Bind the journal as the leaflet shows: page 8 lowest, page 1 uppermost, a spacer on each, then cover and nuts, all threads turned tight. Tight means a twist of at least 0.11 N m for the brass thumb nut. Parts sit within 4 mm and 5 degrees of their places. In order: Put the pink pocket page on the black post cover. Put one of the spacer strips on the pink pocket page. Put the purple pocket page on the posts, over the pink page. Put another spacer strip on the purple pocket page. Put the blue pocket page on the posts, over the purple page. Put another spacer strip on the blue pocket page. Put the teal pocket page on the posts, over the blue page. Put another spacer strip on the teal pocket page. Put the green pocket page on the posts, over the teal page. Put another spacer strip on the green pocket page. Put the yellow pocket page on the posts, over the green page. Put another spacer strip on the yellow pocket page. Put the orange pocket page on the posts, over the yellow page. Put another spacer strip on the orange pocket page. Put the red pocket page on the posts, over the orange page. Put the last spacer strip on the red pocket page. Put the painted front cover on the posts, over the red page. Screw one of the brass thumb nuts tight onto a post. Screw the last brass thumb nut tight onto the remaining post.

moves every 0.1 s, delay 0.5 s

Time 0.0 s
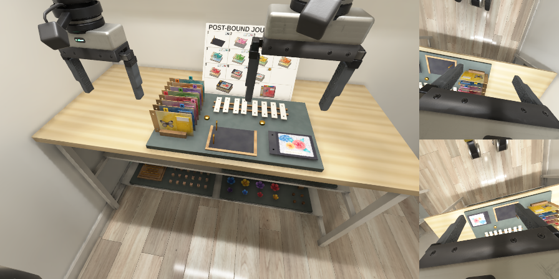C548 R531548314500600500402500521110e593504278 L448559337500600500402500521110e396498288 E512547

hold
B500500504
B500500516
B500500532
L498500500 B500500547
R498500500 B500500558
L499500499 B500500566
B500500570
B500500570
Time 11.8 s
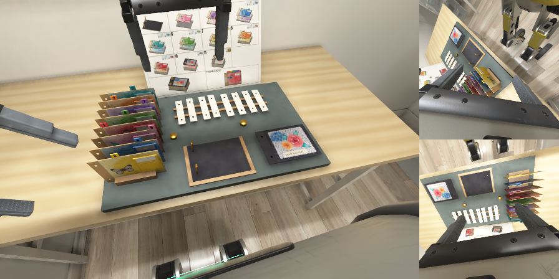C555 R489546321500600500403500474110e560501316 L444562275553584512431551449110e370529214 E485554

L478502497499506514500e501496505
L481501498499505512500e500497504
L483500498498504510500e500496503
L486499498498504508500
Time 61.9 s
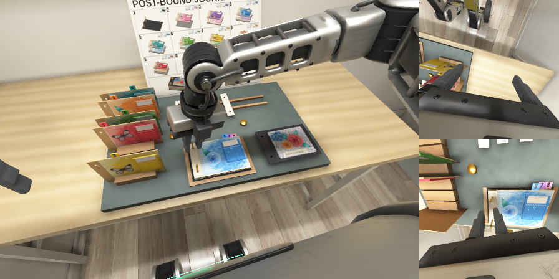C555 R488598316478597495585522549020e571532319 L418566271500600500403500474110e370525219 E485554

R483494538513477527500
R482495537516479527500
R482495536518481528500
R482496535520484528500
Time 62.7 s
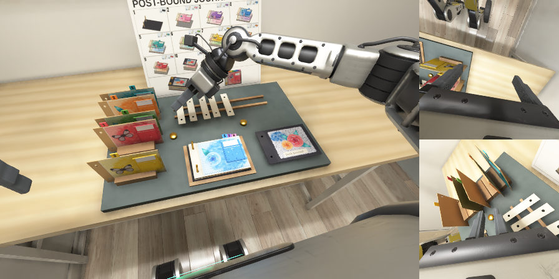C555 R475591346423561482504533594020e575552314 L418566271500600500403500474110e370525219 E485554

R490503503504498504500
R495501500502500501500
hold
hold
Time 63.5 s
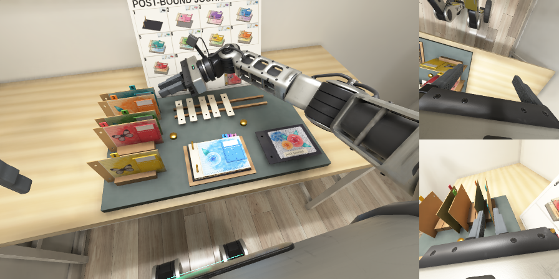C555 R464591358408534481480500598020e559563313 L418566271500600500403500474110e370525219 E485554

R480508496
R482507496
R485505497
R491503498
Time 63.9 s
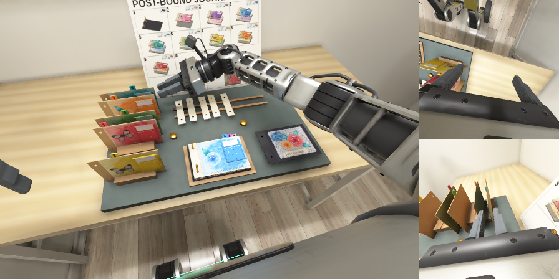C555 R461592357408534481480500598020e557564313 L418566271500600500403500474110e370525219 E485554

R497501499500500500480
hold
hold
R500500500
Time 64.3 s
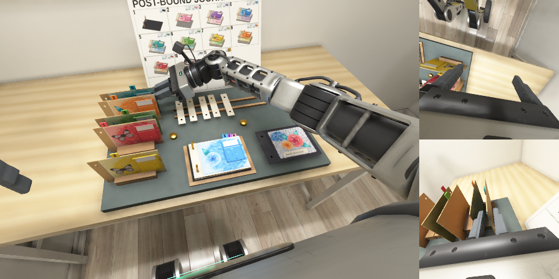C555 R453595356408534481480500598020e550565312 L418566271500600500403500474110e370525219 E485554

R501499500
R508491502
R517481504
R531472507
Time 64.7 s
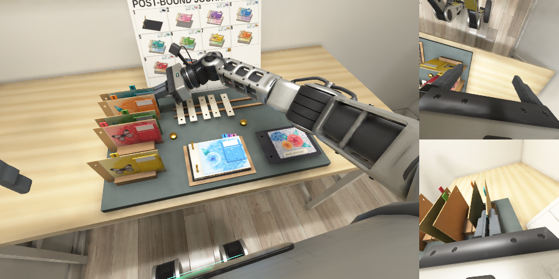C555 R453596356408534481480500598004e550565312 L418566271500600500403500474110e370525219 E485554

R542469509
R550475511
R554483511
R554490511497500499500
R551494508493500498500e526489496
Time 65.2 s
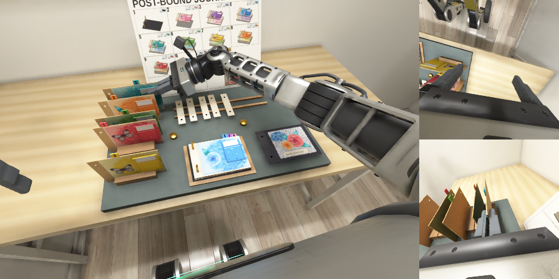C555 R460589357408534481480500598004e557562313 L418566271500600500403500474110e370525219 E485554

R541497500484502495500
R531499490474503491500
R524501478468503489500
R523502469465504488500
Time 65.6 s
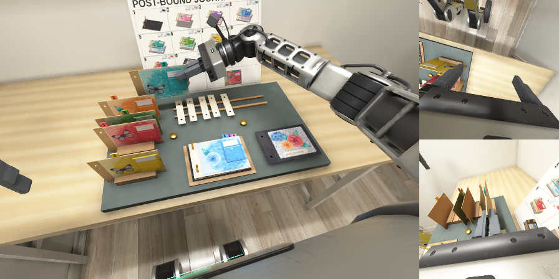C555 R482580362408535481480501598004e573558312 L418566271500600500403500474110e370525219 E485554

R523504460464504488500
R523504455464504488500
R522507453464504488500
R521509454463504488500
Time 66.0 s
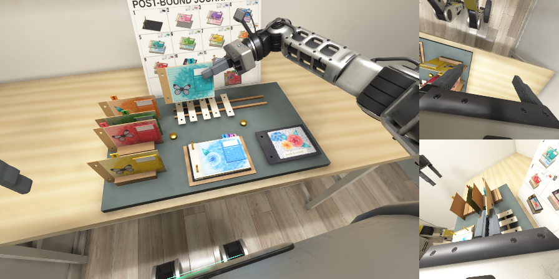C555 R497580358411537472486536592004e582555311 L418567271500600500403500474110e370525219 E485554

R518512457463504488500
R514514463465504488500e516498487
R510517473472503491500e509500492
R507519482480502493500
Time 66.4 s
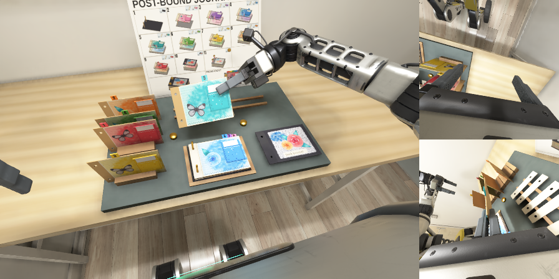C555 R507582339415533459502579561004e594554303 L418567271500600500403500474110e370525219 E485554

R504516491489501496500
R501510497
R500505499
R500502500
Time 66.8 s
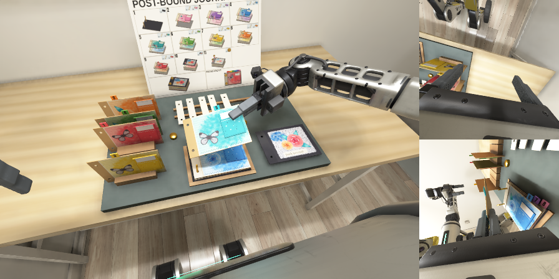C555 R513587323417523449519597515004e602553297 L418566271500600500403500474110e370525219 E485554

R500500500500500500500
hold
hold
hold
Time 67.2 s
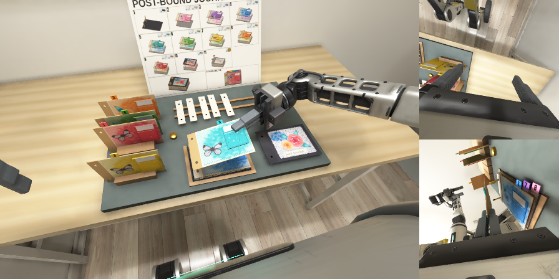C555 R514592321417521448522597505004e601555297 L418566271500600500403500474110e370525219 E485554

R500504500
R500509500
R499510501
R499508501
R501506499
R502504498501501500500
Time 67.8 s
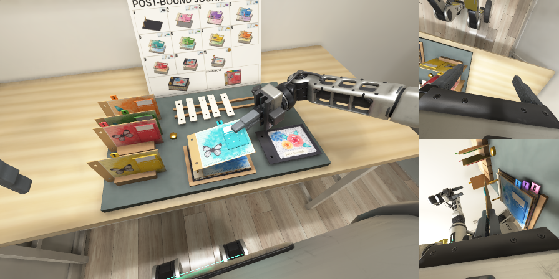C555 R514593321417521448522597505004e601555297 L418566271500600500403500474110e370525219 E485554

R501503499
R500503501
hold
hold
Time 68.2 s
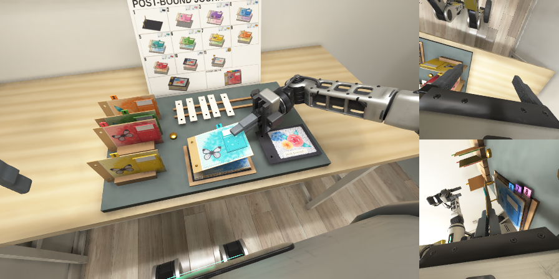C555 R514597321418521448522597505004e600557297 L418566271500600500403500474110e370525219 E485554

hold
R501506499500500499500
R501512498500500498500
R501510498
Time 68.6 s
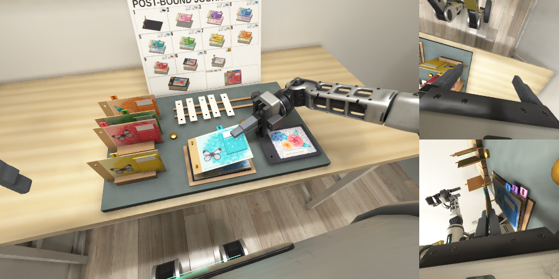C555 R514598321417521448522597505004e600557297 L418566271500600500403500474110e370525219 E485554

R501504499500500498535
hold
hold
hold
R501499501
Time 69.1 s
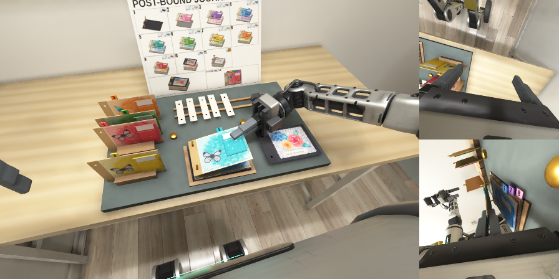C555 R514601320417522449523597505004e600558296 L418566271500600500403500474110e370525219 E485554

R507499504
R514498508
R520496513501500497500
R522494517504501493489
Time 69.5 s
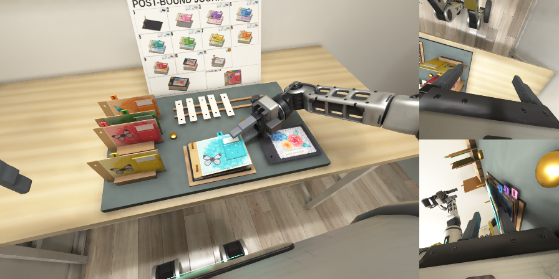C555 R515601320417523449524597505039e600558296 L418566271500600500403500474110e370525219 E485554

R515493522508503484500
R505493527512505474500
R496494534514506468500
R490495539515506466500
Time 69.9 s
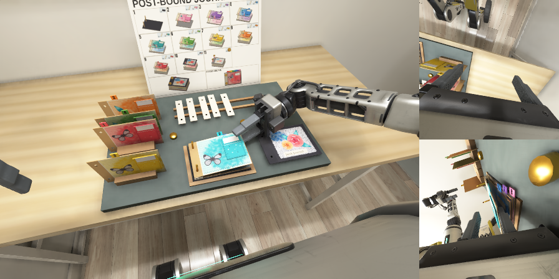C555 R519600322418524449525597505039e601556296 L418566271500600500403500474110e370525219 E485554

R486498542516506466500
R486501543516507466500
R487505542516507466500
R488509540516507466500e449480529
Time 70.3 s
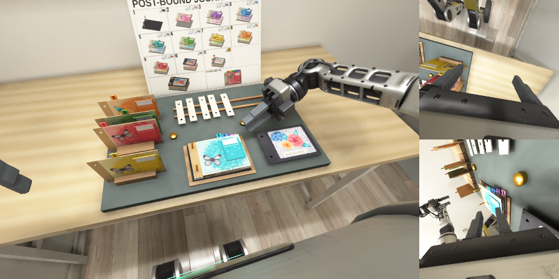C555 R524598333427553458552584516028e602547300 L418566271500600500403500474110e370525219 E485554

R491514533514506471500
R494517525511504477500
R498517514506502486500
R499512505
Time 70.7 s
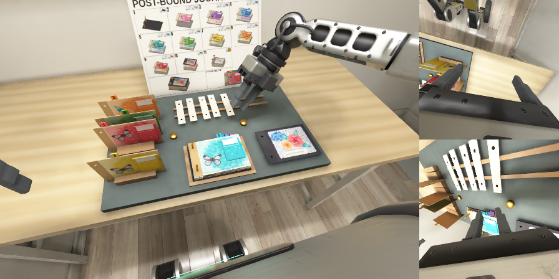C555 R518597351461590480587543524028e587538312 L418566271500600500403500474110e370525219 E485554

R500507501
hold
R500500499500500500500
R500500499
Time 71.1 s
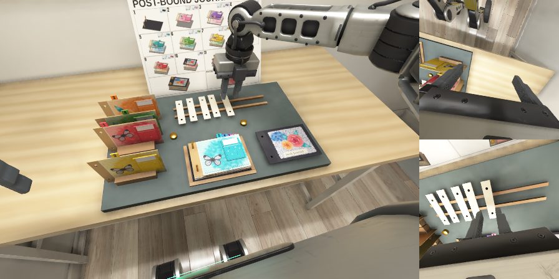C555 R515603364498600499598502521028e570535320 L418566271500600500403500474110e370525219 E485554

R501501500
R500507500
R500513500500501500500
R500516500
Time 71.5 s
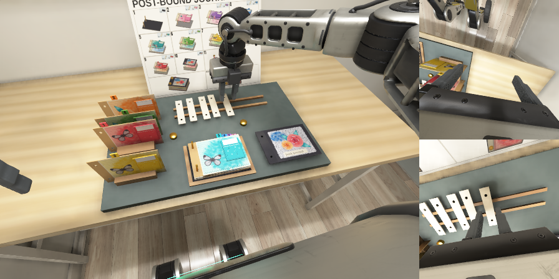C555 R514605365500600500598500521028e569536320 L418566271500600500403500474110e370525219 E485554

R500515500
R500510500
R500504500500500500472
hold
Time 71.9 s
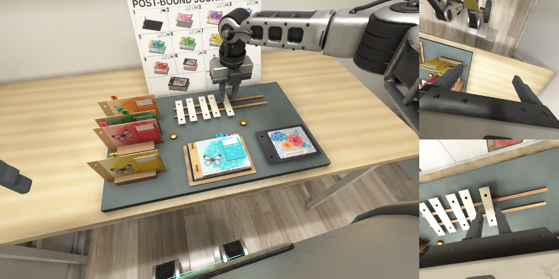C555 R515607365500600500598500521028e569537320 L418566271500600500403500474110e370525219 E485554

hold
hold
R500498499
R499492497
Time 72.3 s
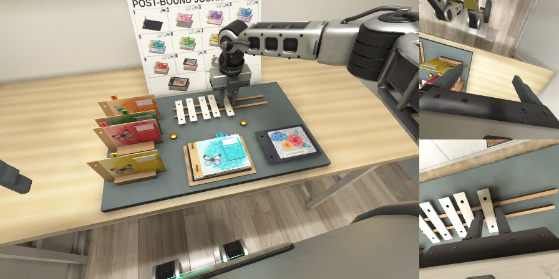C555 R515612365500600500598500520026e568539319 L418566271500600500403500474110e370525219 E485554

R497484492
R492476480
R486471467
R481475456
R479481450
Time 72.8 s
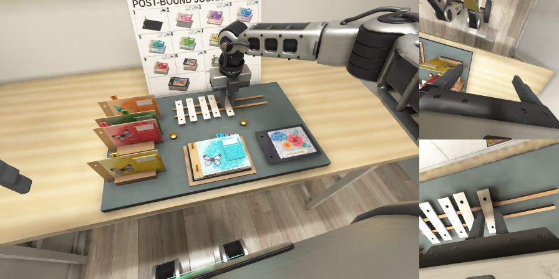C555 R515612364500600500598500520021e568538319 L418566271500600500403500474110e370525219 E485554

R477487448
R476492447
R476496446e488496503
R476499447
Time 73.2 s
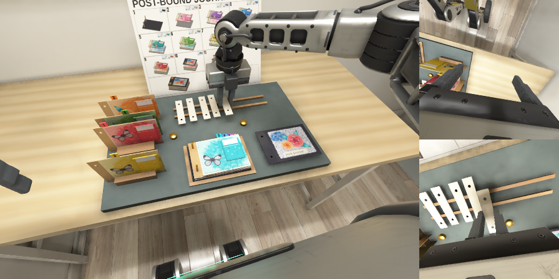C555 R510601354500600500598500520021e572533319 L418566271500600500403500474110e370525219 E485554

R477504452
R480509459
R487508475
R494507488
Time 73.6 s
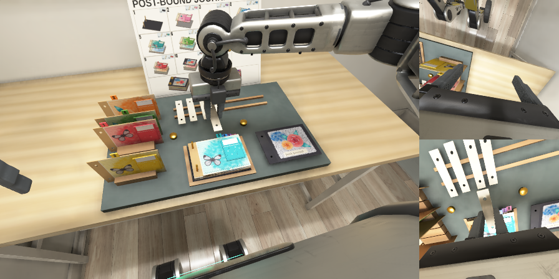C555 R500596331500600500598500520021e570531320 L418566271500600500403500474110e370524219 E485554

hold
hold
hold
hold
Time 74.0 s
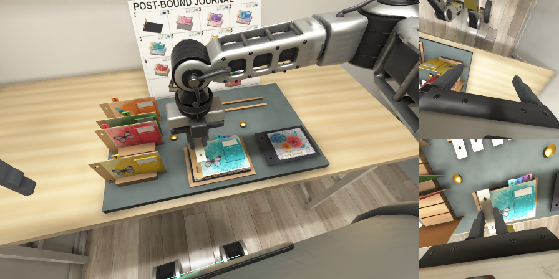C555 R491600312500600500598500520021e561535321 L418568271500600500403500474110e370525219 E485554

R500500500
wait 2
R500505500
R500510501501500500500
R499511501
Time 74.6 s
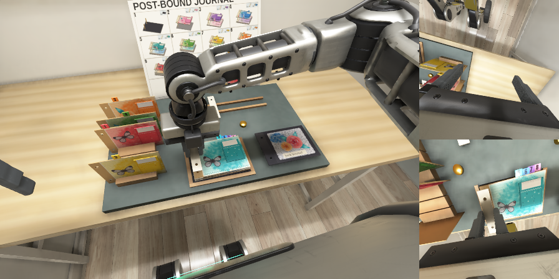C555 R490601311500600500598500520021e561536321 L418568271500600500403500474110e370525219 E485554

R499508501
R501505500
R503503499
R502503499
R499503500
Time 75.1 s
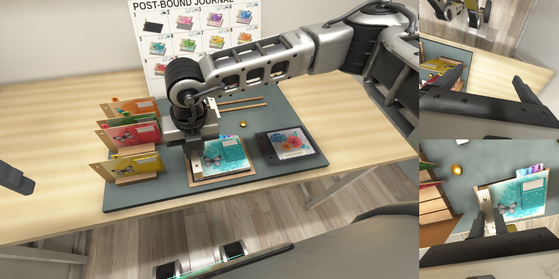C555 R490604311500600501598500520021e560537321 L418568271500600500403500474110e370525219 E485554

hold
hold
R500500501
hold
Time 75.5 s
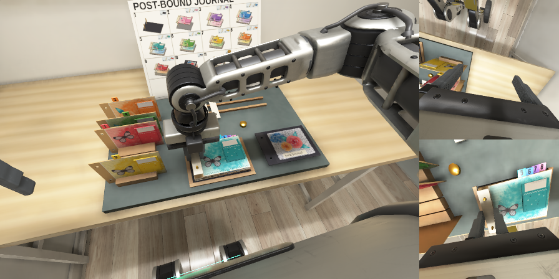C555 R490606311500600501598500520021e561538321 L418568271500600500403500474110e370525219 E485554

hold
R501503499
R501507499
R501509499
R501509499
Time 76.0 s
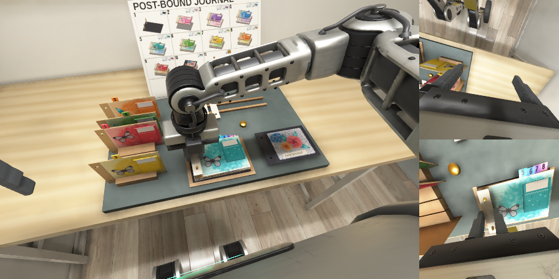C555 R490607311500600501598500520021e560538321 L418568271500600500403500474110e370525219 E485554

R501506499
R501502499500500500510
R501501499499500500509
hold
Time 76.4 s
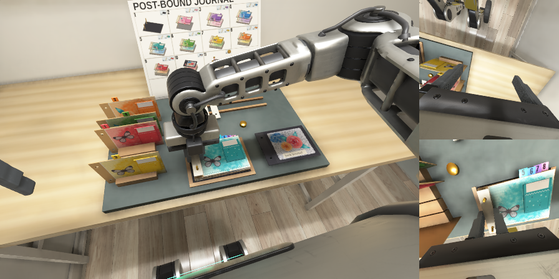C555 R490608311500600501598500520021e560540321 L418568271500600500403500474110e370525219 E485554

hold
R500499500
R500492500500499500500
R499484501500497501490
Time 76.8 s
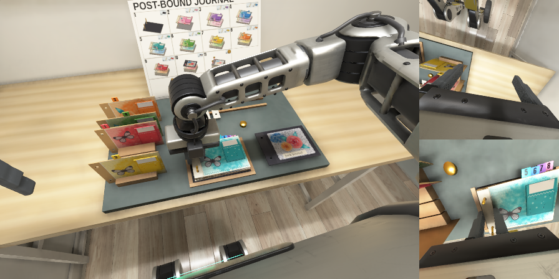C555 R490610310499600501598500520031e561541320 L418568271500600500403500474110e370525219 E485554

R498478502500491506500
R497478504498484512500
R495482508498478518500
R492487511499473521500
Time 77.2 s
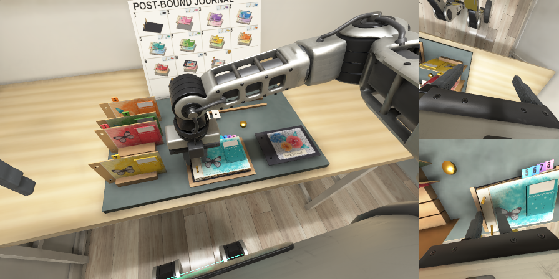C555 R491610310500600500598500520030e561540321 L418568271500600500403500474110e370525219 E485554

R491490514501472523500
R490490516503473524500
R489491518506474525500
R489493519508474526500
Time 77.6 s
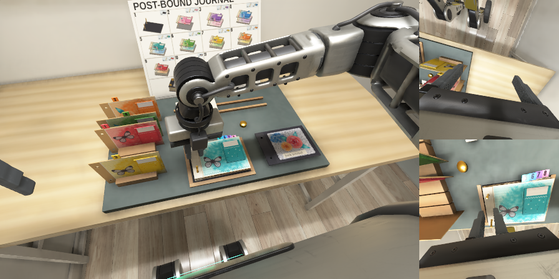C555 R490601312488599498592512537020e570537319 L418568271500600500403500474110e370525219 E485554

R488494519511476526500
R487494520513478526500
R487494520516480527500
R487495519518482528500
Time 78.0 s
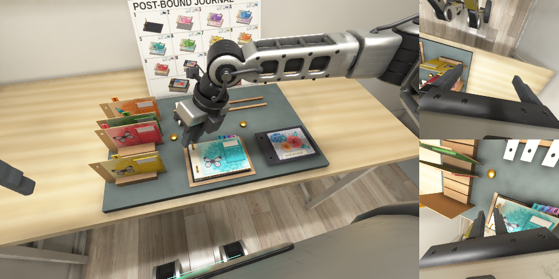C555 R485596318457590489561538569020e581541315 L418568271500600500403500474110e370525219 E485554

R486496518519484527500
R484497516520486526500
R482500512519489523500
R482502507515493518500
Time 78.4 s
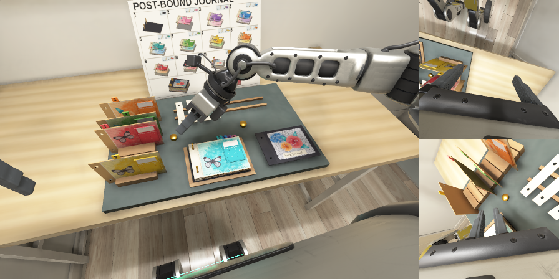C555 R480594327431570483518540590020e586550310 L418568271500600500403500474110e370525219 E485554

R486502503509496510500
R491502500504498504500
R495502499
hold
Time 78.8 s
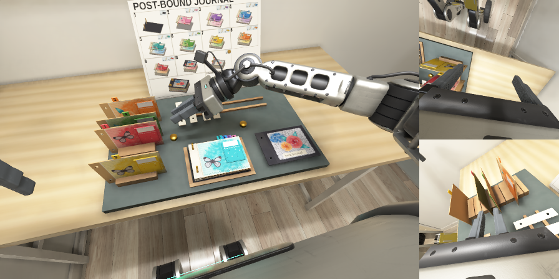C555 R474592334412544481486514598020e582564306 L418568271500600500403500474110e370525219 E485554

hold
hold
R494502499
R487505498
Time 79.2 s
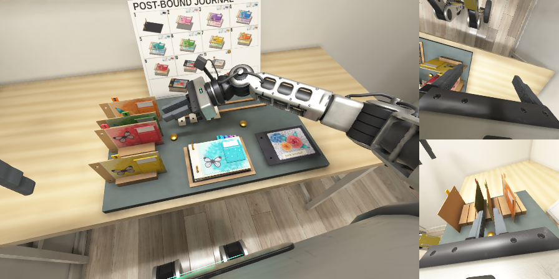C555 R469593335408534481479500598020e578568305 L418568271500600500403500474110e370525219 E485554

R482507496
R480507495
R482506496
R485506497
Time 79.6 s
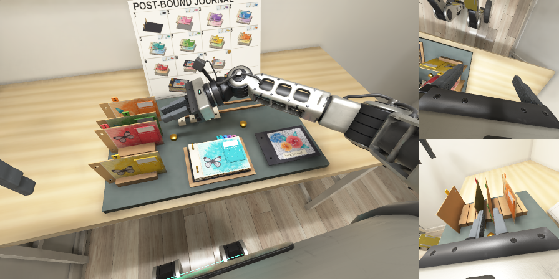C555 R467593335408534481479500598020e577569305 L418568271500600500403500474110e370525219 E485554

R491504498
R497501499500500500480
hold
hold
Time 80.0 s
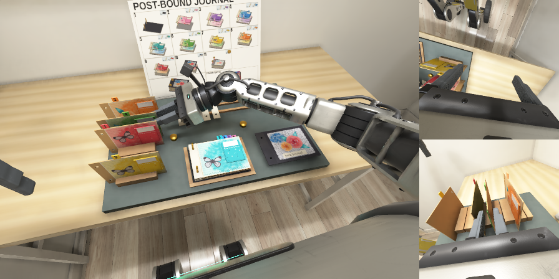C555 R460596333408534481479500598020e571571306 L418568271500600500403500474110e370525219 E485554

hold
R502498500
R508490502
R517481504
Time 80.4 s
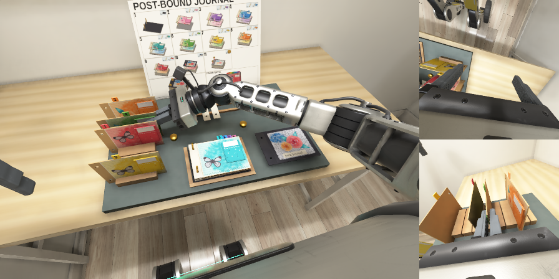C555 R457597333408534481479500598004e569571306 L418568271500600500403500474110e370525219 E485554

R530473507
R542470509
R550475511e539481493
R554483511500500500500
R554490511498500499500
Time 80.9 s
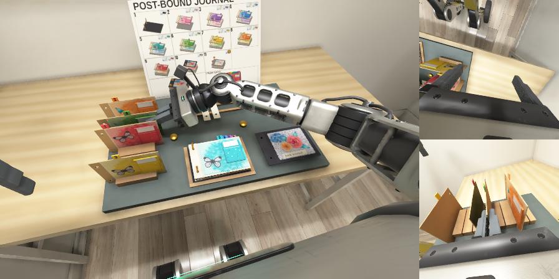C555 R460594333408534480479500598004e573569306 L418568271500600500403500474110e370525219 E485554

R551495509494500498500
R540498504484502495500
R529499498474503491500
R522501491468503489500
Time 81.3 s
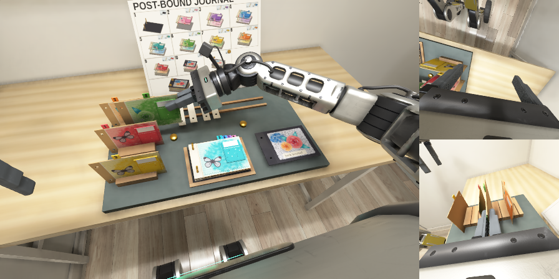C555 R478583337408534481480500598004e588562303 L418568271500600500403500474110e370525219 E485554

R520502486465504488500
R519503482464504488500
R517504480464504488500
R516507478464504488500
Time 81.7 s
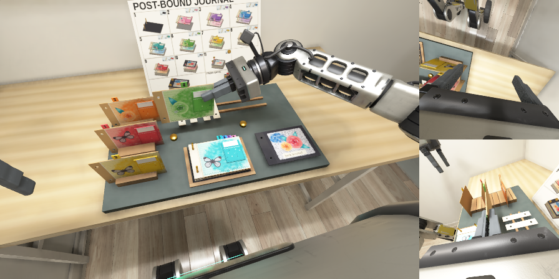C555 R498581340409536477482517597004e597557300 L418568271500600500403500474110e370525219 E485554

R515509478464504487500
R513511479464504487500
R510514482465504488500
R507518487471504491500e499503499
